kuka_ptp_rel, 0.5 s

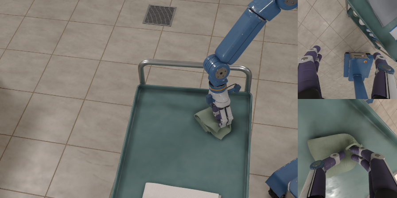R joints 138 16 91 -1 -46 -95, 578 -277 837, 3 20 -98, 10 97 20, 13, tips 0 -14 142, 12 16 145, -12 17 145. L joints 124 0 66 0 -57 90, 658 224 826, 0 0 -100, 0 -100 0, 126, tips 0 75 145, 12 -74 147, -12 -74 147. Torso joints 599. Camera 1274 558 2261, -29 -57 -77, -85 52 -7

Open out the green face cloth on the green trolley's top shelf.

R: PTP_REL {A1 -0.16, A2 0.76, A3 -0.12, A4 -0.66, A5 0.02, A6 -0.10}
R: GRIP(5.7)
R: SET_thumb({thumb_x 0.0, thumb_y 2.8, thumb_z -0.5})
R: SET_index({index_x 0.0, index_y -3.8, index_z 0.4})
R: SET_middle({middle_x 0.0, middle_y -3.5, middle_z -0.5})
L: PTP_REL {A1 0.00, A2 -0.10, A3 -0.02, A4 0.01, A5 -0.03, A6 0.08}
